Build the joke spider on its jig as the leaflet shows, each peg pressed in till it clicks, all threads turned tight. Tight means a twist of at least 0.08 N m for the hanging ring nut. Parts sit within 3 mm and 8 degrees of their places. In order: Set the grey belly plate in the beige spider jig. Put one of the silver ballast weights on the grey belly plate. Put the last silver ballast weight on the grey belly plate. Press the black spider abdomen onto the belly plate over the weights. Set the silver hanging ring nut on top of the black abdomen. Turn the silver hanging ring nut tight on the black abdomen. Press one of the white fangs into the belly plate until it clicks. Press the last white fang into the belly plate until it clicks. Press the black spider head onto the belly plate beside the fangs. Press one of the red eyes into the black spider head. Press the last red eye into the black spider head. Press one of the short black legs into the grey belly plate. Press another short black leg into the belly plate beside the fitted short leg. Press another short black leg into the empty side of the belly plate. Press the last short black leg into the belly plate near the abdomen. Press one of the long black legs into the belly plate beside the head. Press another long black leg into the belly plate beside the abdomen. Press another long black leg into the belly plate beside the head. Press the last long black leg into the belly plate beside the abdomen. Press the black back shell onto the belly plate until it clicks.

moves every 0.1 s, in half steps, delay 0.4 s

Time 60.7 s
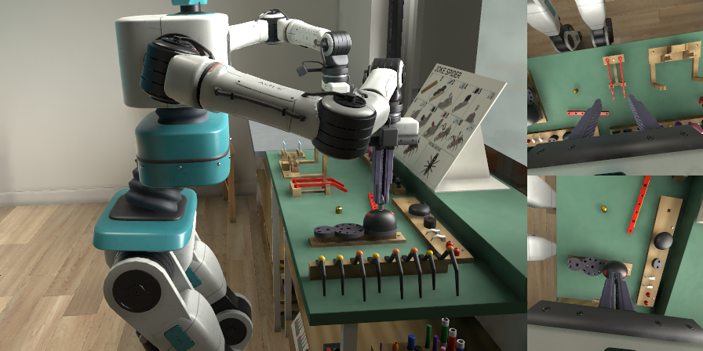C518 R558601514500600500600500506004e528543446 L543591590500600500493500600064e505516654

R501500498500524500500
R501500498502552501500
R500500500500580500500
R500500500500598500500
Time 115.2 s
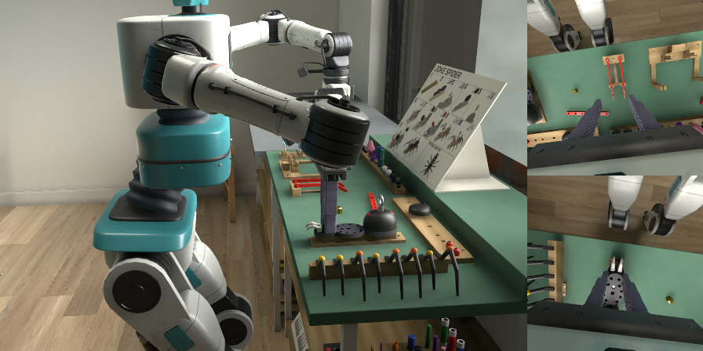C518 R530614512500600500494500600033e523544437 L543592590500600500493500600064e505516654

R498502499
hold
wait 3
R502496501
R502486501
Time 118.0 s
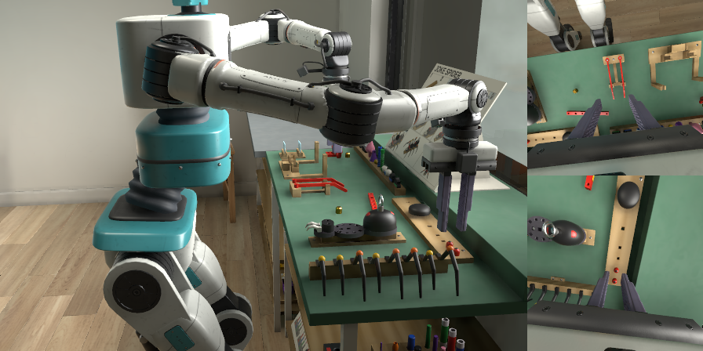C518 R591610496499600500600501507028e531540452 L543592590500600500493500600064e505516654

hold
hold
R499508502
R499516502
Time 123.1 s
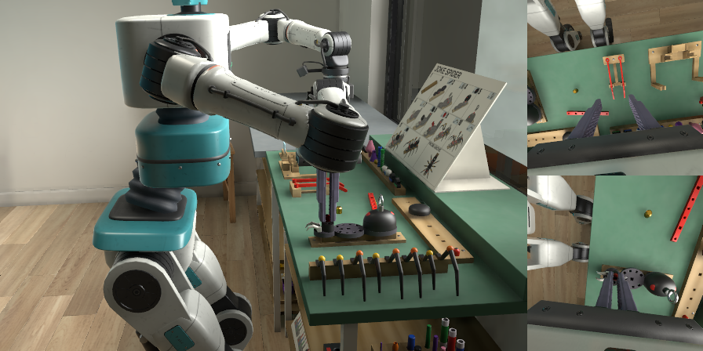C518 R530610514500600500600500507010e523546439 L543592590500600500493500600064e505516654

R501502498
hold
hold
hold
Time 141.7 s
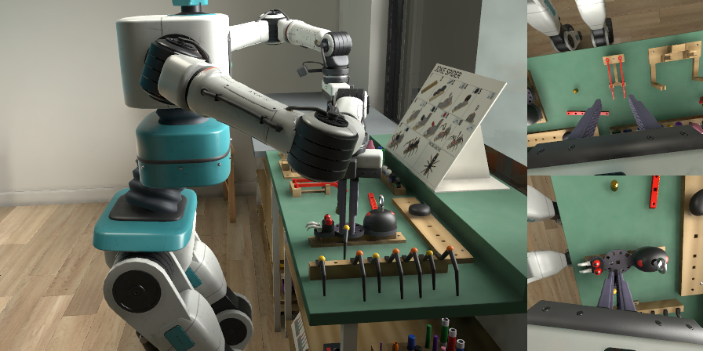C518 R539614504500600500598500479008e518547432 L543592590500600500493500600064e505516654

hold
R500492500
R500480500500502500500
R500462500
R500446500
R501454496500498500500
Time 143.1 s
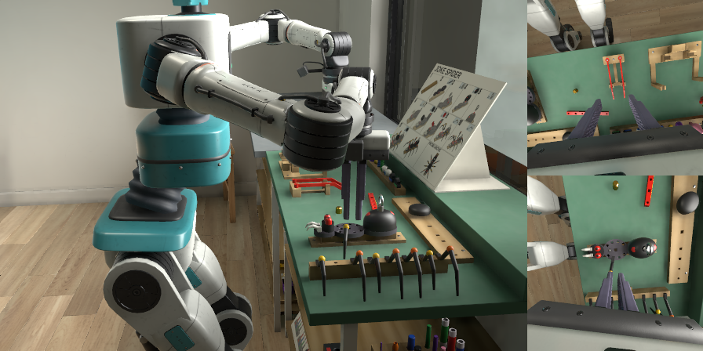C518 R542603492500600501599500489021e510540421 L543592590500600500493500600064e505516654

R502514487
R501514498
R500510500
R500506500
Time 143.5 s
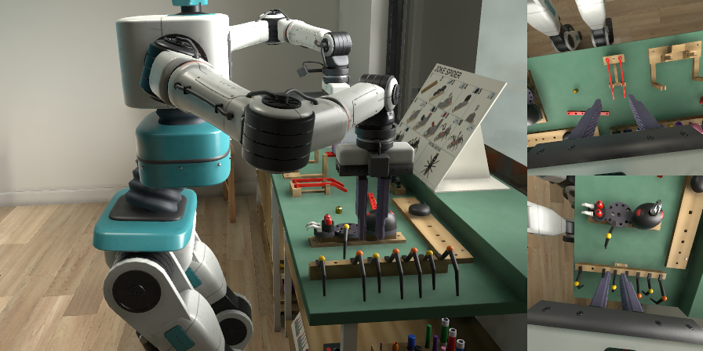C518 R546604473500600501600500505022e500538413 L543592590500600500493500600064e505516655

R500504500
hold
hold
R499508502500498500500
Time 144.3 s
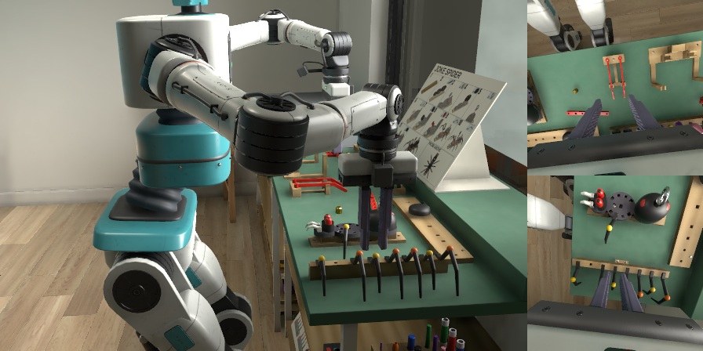C518 R547607473500600501600500506022e500538413 L543592590500600500493500600064e505516654

R500510500500500500478
hold
R500502500
hold
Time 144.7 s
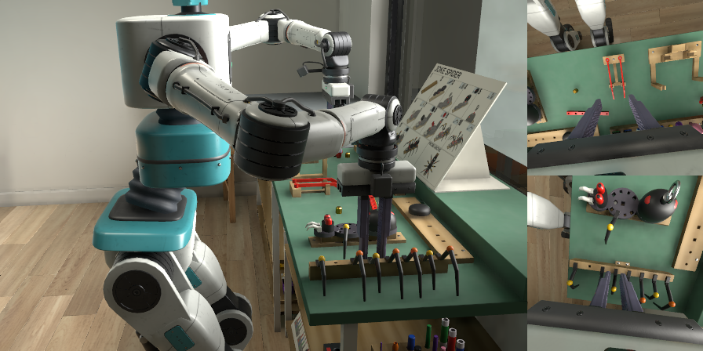C518 R546612473500600501600500508022e500540413 L543592590500600500493500600064e505516654

R500500500
hold
R500498500
R500486500
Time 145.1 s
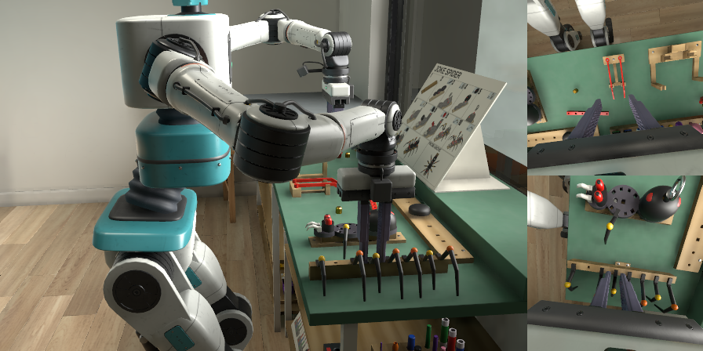C518 R546614473500600501600500508011e500541413 L543592590500600500493500600064e505516654

R500472500
R500454503
R499444512500498500500
R498460540500490500500
R496484574499484502500e553502539
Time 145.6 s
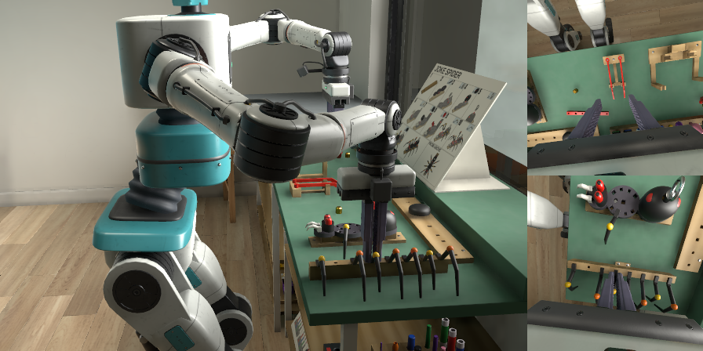C518 R546613473500600501600500508007e500540413 L543592590500600500493500600064e505516654

R496496601499478502500
R495500615498476499500
R495510602498478499500
R496520576500484500500
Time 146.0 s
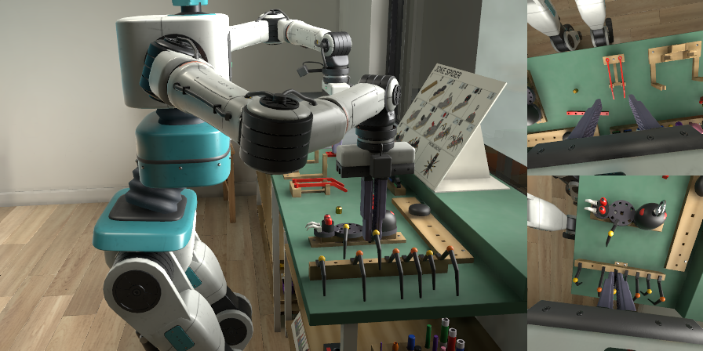C518 R546603477500600501599499511007e503538415 L543592590500600500493500600064e505516654

R498524540503492500500
R499524514501496498500
R499522502
R500518500
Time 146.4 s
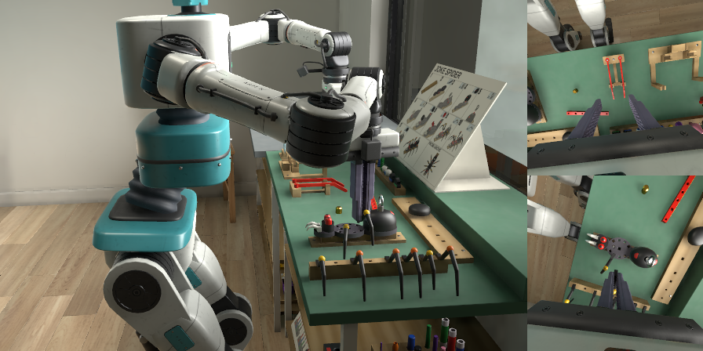C518 R545604502500600499596500529007e520542433 L543592590500600500493500600064e505516654

R501510498
R501506498
hold
hold
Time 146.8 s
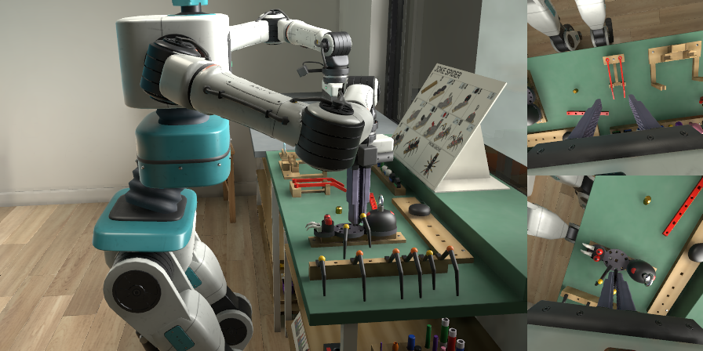C518 R545608505500600500595500531007e521544434 L543592590500600500493500600064e505516654

hold
R500502500
R500506500502500501500
R500510500502502501500
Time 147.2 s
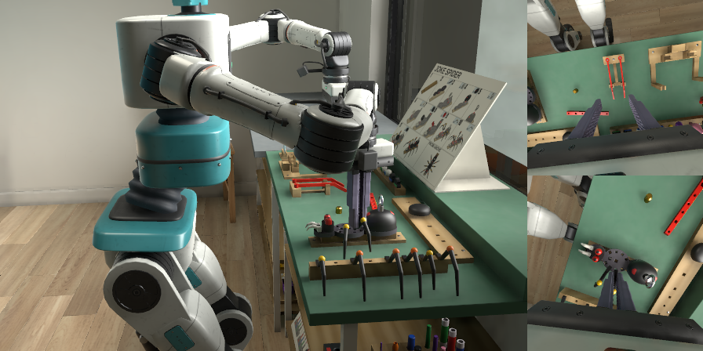C518 R545610505500600500595500531007e520545434 L543592590500600500493500600064e505516654

R500512500
R500512500
R500512500
R500518500
R500518500
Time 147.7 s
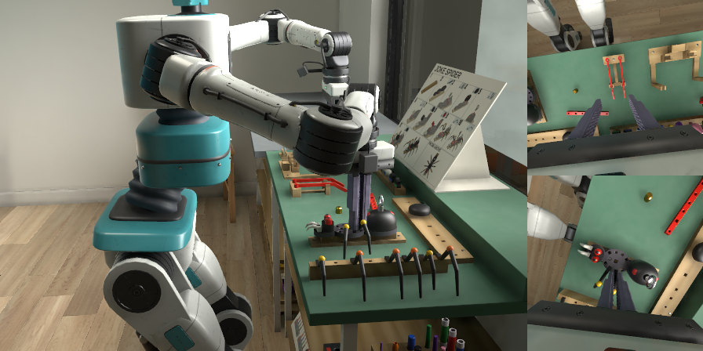C518 R545612505500600500595500530007e520545434 L543592590500600500493500600064e505516654

R500516500
R500520500
R500526500
R500530500
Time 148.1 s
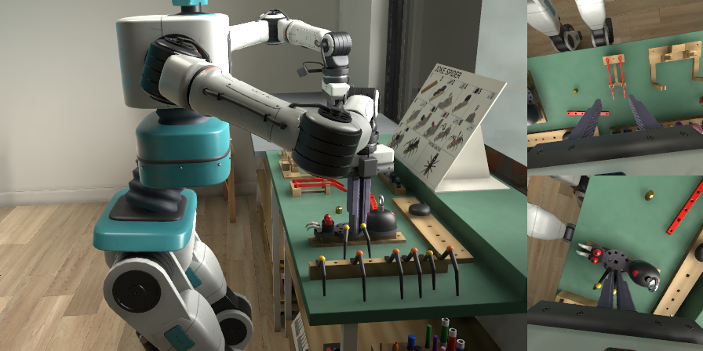C518 R545613505500600501595500530007e520546434 L543592590500600500493500600064e505516654

R500534500
R500538500
R502502501
hold
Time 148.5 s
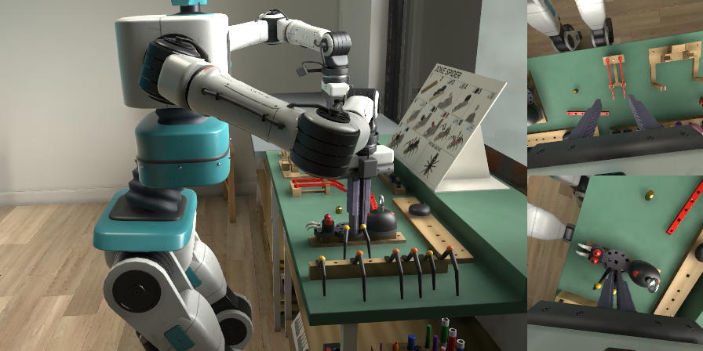C518 R545614505500600501595500530007e519547433 L543592590500600500493500600064e505516654

hold
hold
hold
hold
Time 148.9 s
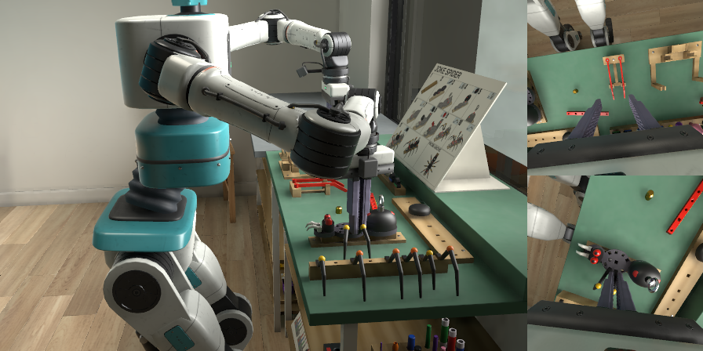C518 R545614505499600500595501530007e520547434 L543592590500600500493500600064e505516654

R500500500500500500500
hold
hold
hold
R500500500500500500510
R500500500500500500505
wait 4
R500498500
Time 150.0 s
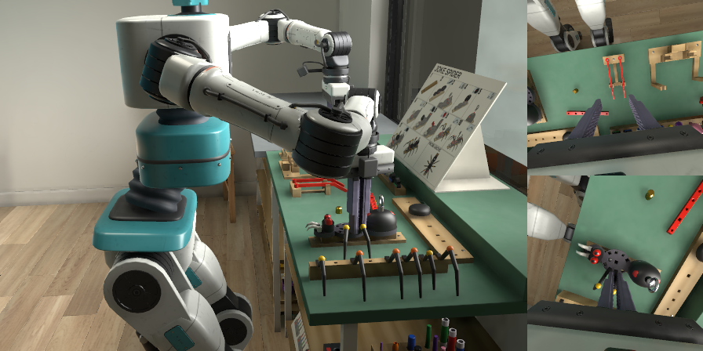C518 R545614505499600500595501530007e520547434 L543592590500600500493500600064e505516654

R500488500
R500474500
R502456501
R502446501
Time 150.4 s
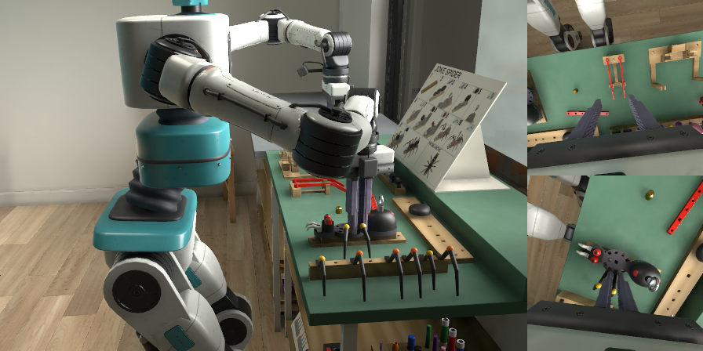C518 R545613505499600500595501530012e520546434 L543592590500600500493500600064e505516654

R504462495
R513484482500504500508
R538496458500510500500
R561500433501514498510
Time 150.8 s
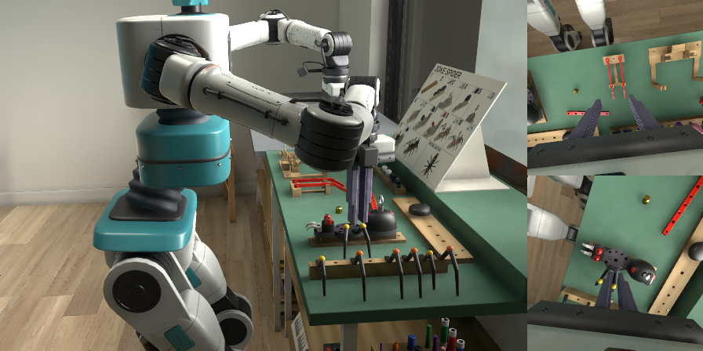C518 R545606505500600500595500530012e521544434 L543592590500600500493500600064e505516654

R574502415503518500500
R579502409500522500500
R576502412500520500500
R565506424501516498500
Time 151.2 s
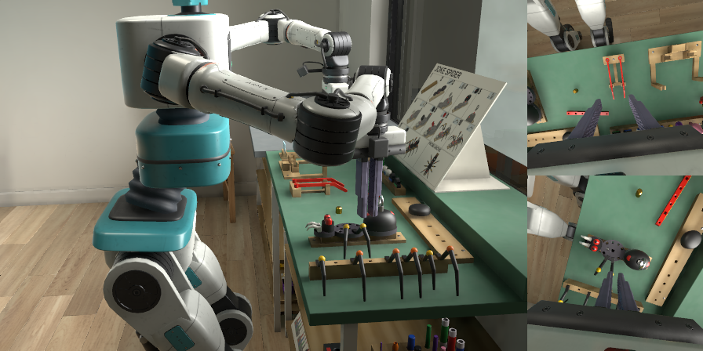C518 R551603499500600500597500526012e520541431 L543592590500600500493500600064e505516654

R542512452500512497500
R519514477
R506514495
R501512498
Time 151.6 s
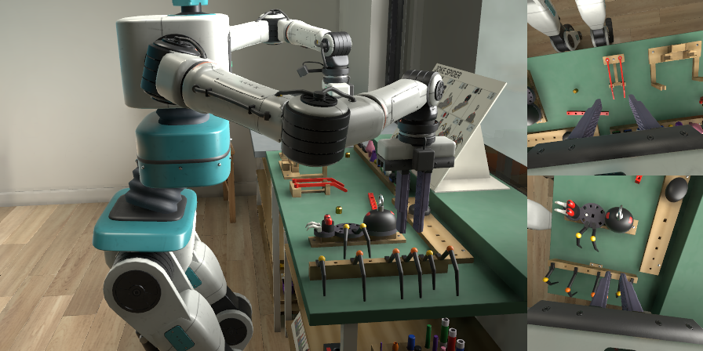C518 R567603479499600502599501511022e515539425 L543592590500600500493500600064e505516654

R500510500
R500506500
hold
R499502502
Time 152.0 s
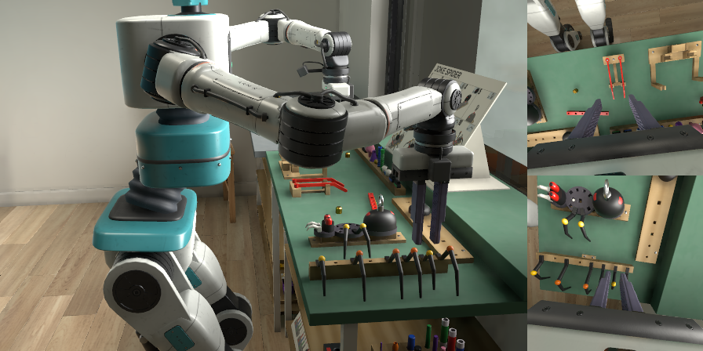C518 R571606475500600501600500507022e514540424 L543592590500600500493500600064e505516654

hold
hold
hold
R500508500
R499516502500500503500
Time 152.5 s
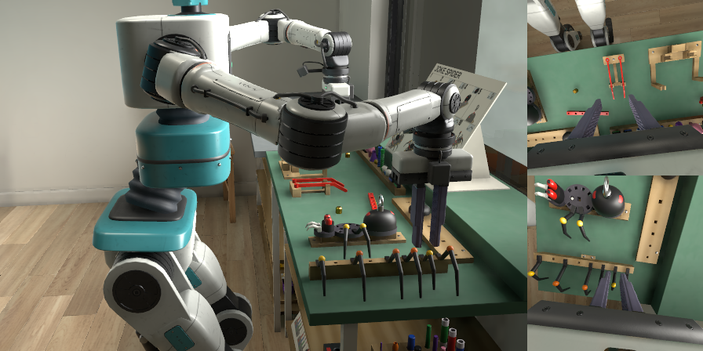C518 R571607475501600501600499507022e514540424 L543592590500600500493500600064e505516654

R499526502
R500532503
R500524500
R500512500500500500478
hold
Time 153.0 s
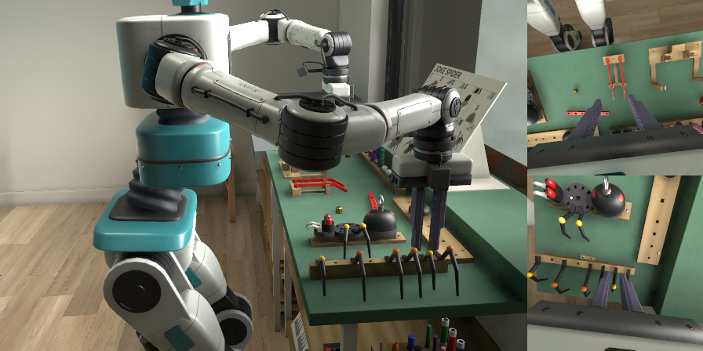C518 R571609475499600501600501507022e514541425 L543592590500600500493500600064e505516654

hold
hold
hold
hold
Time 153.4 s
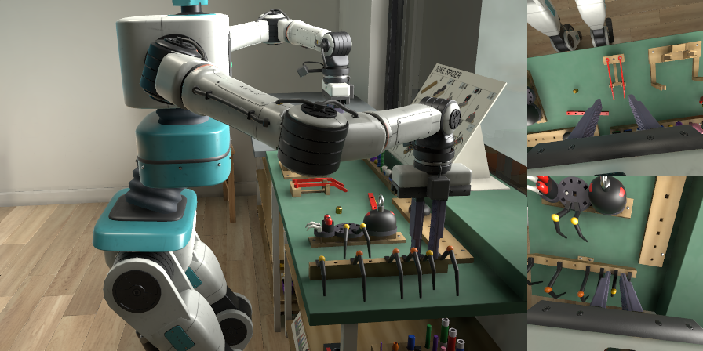C518 R571614475499600501600501507022e514543426 L543592590500600500493500600064e505516654

R500498500
R500488500
R500472500
R500438500
R498410503500506500500
R489404515500526500500
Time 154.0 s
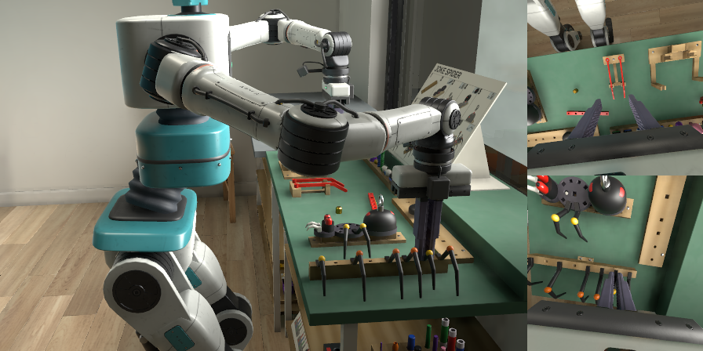C518 R571614475499600501600501507007e514543426 L543592590500600500493500600064e505516654

R480420528500550500500
R471452543499576502500
R463480555499596502500
R459496559500606500500
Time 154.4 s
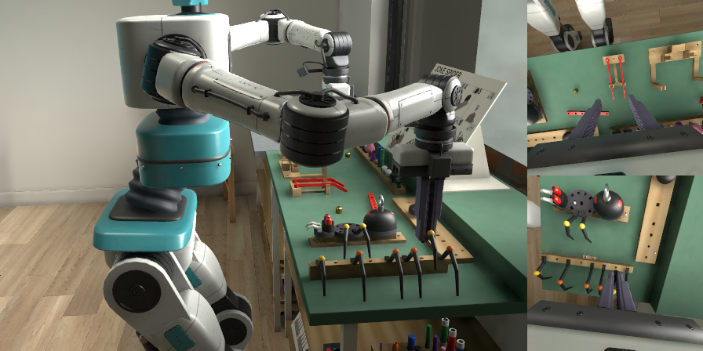C518 R570598476500600502600500503007e515537425 L543592590500600500493500600064e505516654

R458500558500608500500e512502514
R458500558502608501500
R458500558502608501500
R458502558502608501500
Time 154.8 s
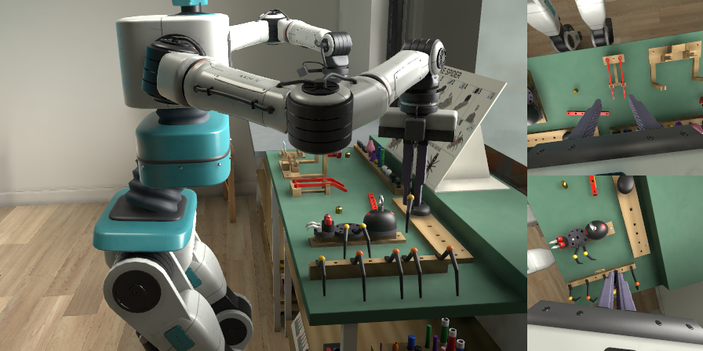C518 R565589484500600501589500454007e517536427 L543592590500600500493500600064e505516654

R459500559499608502500
R459502559500608503500
R458506558502608501500
R458520558500606500500e520504537
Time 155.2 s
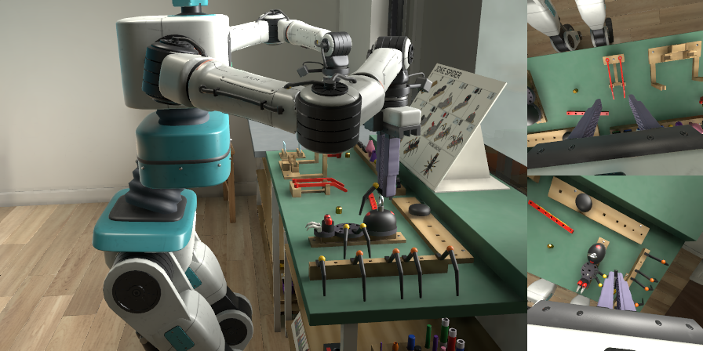C518 R555589497501600501528500404007e520537431 L543592590500600500493500600064e505516654

R458538558500606500500e519504539
R465552549502590501500
R478560531502560501500
R488558516502532501500
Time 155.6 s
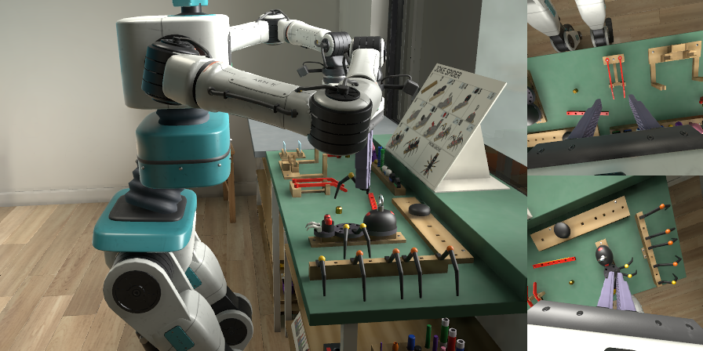C518 R546590510501600500449500414007e525540439 L543592590500600500493500600064e505516654

R495548506
R500536500501504498500
R501526498
R500516500
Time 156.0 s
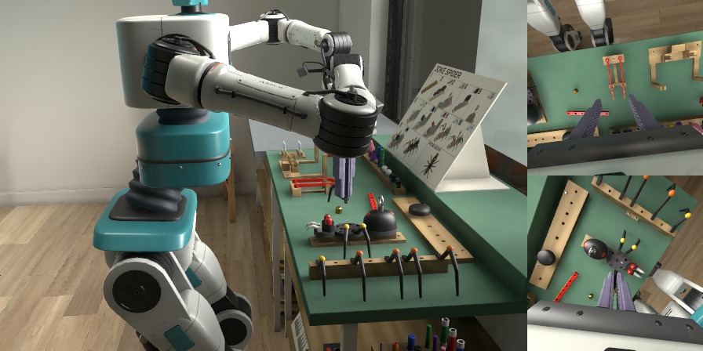C518 R539600520500600500408500461007e528544447 L543592590500600500493500600064e505516654

R500508500
hold
hold
hold
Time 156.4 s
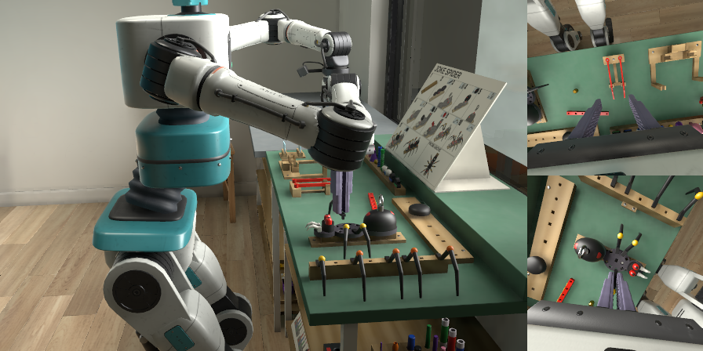C518 R538609521501600500406501467007e527548447 L543592590500600500493500600064e505516654

R500502500499498502500
R500506500
R500510500500498500500
R500512497500498500500
R500512497
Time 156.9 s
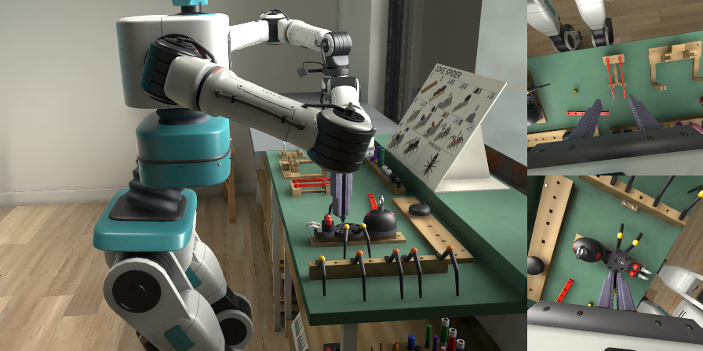C518 R538610521501600500406501467007e526549446 L543592590500600500493500600064e505516654

R500512500
R500514500
R500512500
R500516500
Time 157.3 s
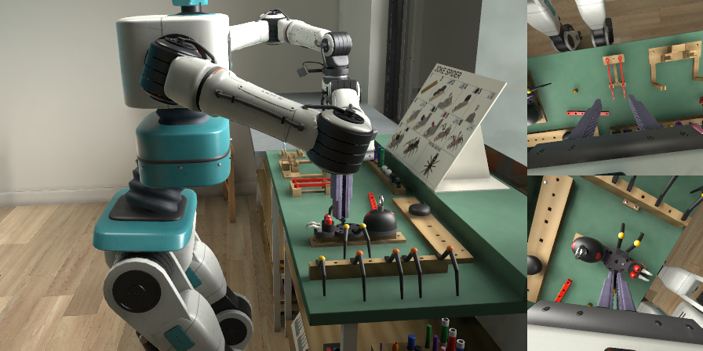C518 R538612521500600500406500465007e526549447 L543592590500600500493500600064e505516654

R500520500
R501524498
R501528498
R501532498
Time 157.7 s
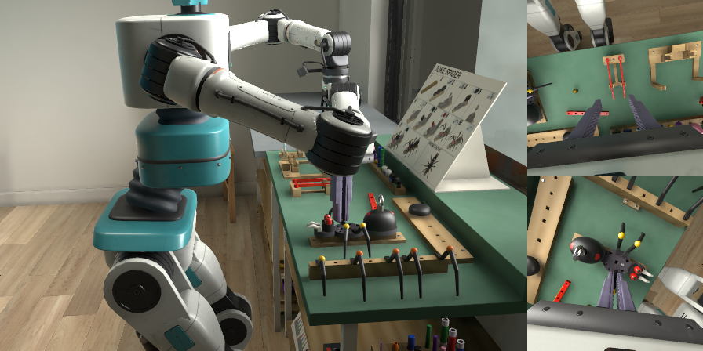C518 R538613521500600500406500465007e526550447 L543592590500600500493500600064e505516654

R501538498 L503502500
R503502500
hold
hold
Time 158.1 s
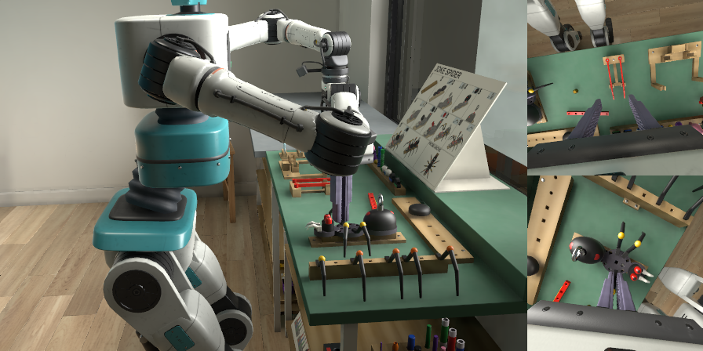C518 R538614521500600499406500465007e526550447 L543592590500600500493500600064e505516654

hold
hold
hold
R500500500500500500500
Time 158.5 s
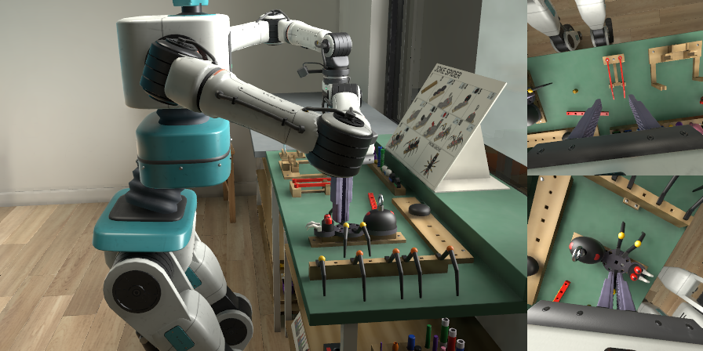C518 R538614521499600500406499465007e526551447 L543592590500600500493500600064e505516654

hold
hold
hold
R500500500500500500510
R500500500500500500505
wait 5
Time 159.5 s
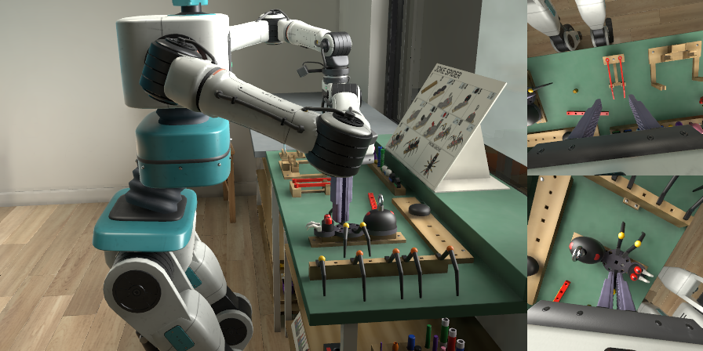C518 R538614521499600500406499465007e526550447 L543592590500600500493500600064e505516654

R500490500
R500476500
R501458498
R501448498
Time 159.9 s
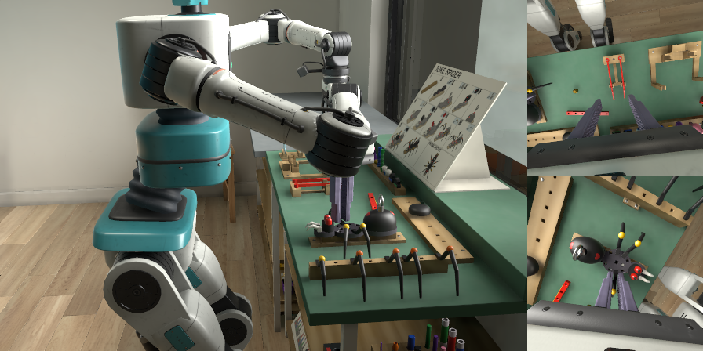C518 R538614521499600500406499465012e526550447 L543592590500600500493500600064e505516654

R494460491
R486482478500504500510
R474496444501510498500
R460500412500514500500
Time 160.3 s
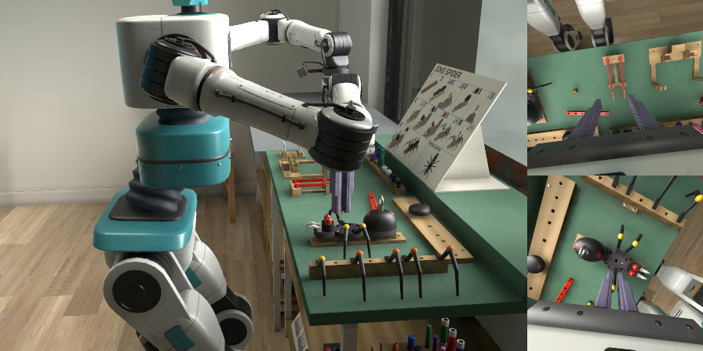C518 R538607520500600500406499465012e527548447 L543592590500600500493500600064e505516654

R454500393500518500500
R455500385502520501500
R461502380502520501500
R467502379499520502500
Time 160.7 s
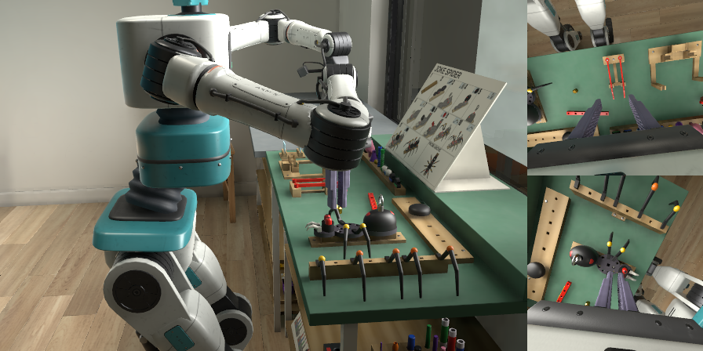C518 R533603509500600500404500471012e521546435 L543592590500600500493500600064e505516654

R475504395499516502500
R484508417500514500500
R492512450
R498514479
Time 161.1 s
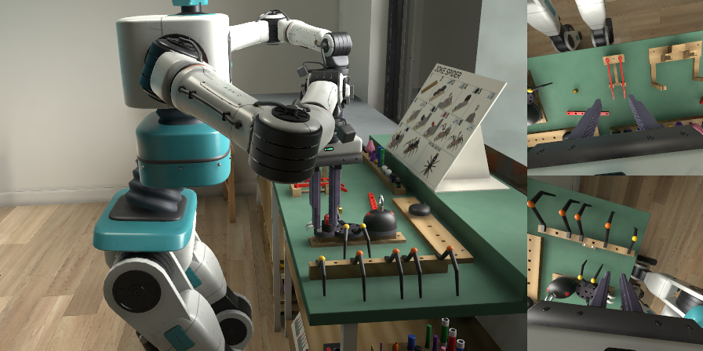C518 R525603486501600501401501484022e504542417 L543592590500600500493500600064e505516655

R501512496
R501510498
R500508500
hold
